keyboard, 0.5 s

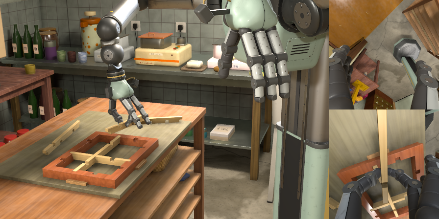R -149 538 1516, 12 99 -8, 82 -15 -56, 6, tips 0 -13 144, 23 84 143, 0 11 145, -23 84 143. L 131 204 775, 0 100 0, -39 0 92, 126, tips 0 76 145, 23 -74 147, 0 -74 147, -23 -74 147. Base. Camera 628, -1 31 95, 100 2 0

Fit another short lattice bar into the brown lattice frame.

R> a1 r1 s12 q20 j1 x6
